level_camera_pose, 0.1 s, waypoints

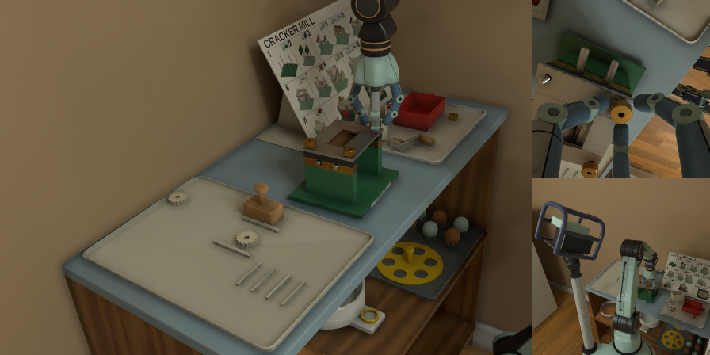R 177 570 1136, 0 100 -1, 77 -1 -64, 32, tips 0 -24 147, 21 12 147, -21 12 147. Base. Camera 713, -5 52 86, 100 9 0
R544642534500600499577499436032t500500500i500500500m500500500 B500500500

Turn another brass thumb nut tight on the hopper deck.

R544642534501600499576499435023t500505500i496497500m504498500
